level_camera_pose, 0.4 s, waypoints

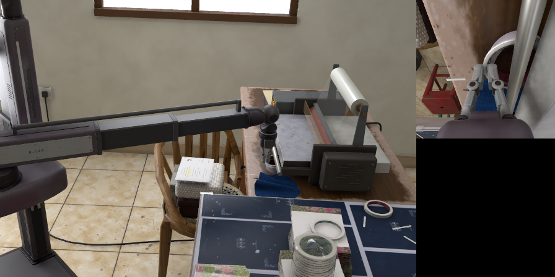R 253 967 1719, 1 100 0, 100 -1 1, 5. Camera 976, 1 46 89, 100 -3 0
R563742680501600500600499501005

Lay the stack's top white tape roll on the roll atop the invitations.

R563741680501600500600499501000
